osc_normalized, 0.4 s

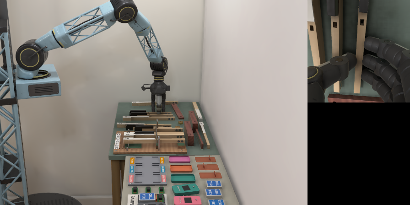R 741 69 29, -4 -12 -99, 29 95 -13, 7, tips 0 -15 174, 30 15 177, 0 15 177, -30 15 178. Camera 5 -2009 833, 30 90 -32, 95 -32 0

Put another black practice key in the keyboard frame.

[0.015, 0.042, 0.006, 0.000, 0.000, 0.000, 1.00, 0.000, -0.021, 0.012, 0.000, 0.006, 0.004, 0.000, 0.008, 0.001, 0.000, 0.006, 0.004]
